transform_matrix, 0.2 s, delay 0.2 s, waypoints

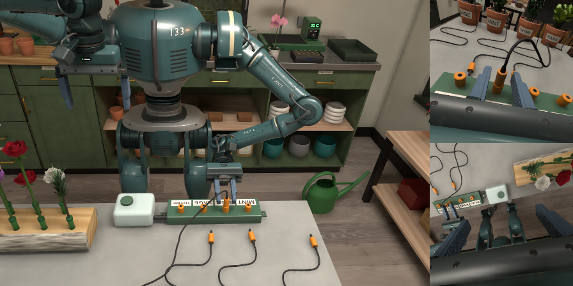R 405 -100 1229, 0 0 -100, 0 -100 0, 110. L 361 203 896, 97 1 -23, 1 -100 1, 34. Base. Camera 1048 100 1562, -82 7 -56, 6 100 4
right matrix: 1.000 -0.001 0.001 0.405 -0.001 -1.000 0.000 -0.100 0.001 0.000 -1.000 1.229; gripper: 0.110
left matrix: 0.234 0.010 0.972 0.361 0.010 -1.000 0.008 0.203 0.972 0.008 -0.234 0.896; gripper: 0.034
base: 0.000 0.000 0.000

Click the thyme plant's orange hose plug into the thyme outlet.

right matrix: 1.000 -0.001 0.000 0.405 -0.001 -1.000 0.000 -0.100 0.000 0.000 -1.000 1.229
left matrix: 0.425 0.004 0.905 0.345 0.010 -1.000 0.000 0.198 0.905 0.009 -0.425 0.917
base: -0.001 0.000 0.000
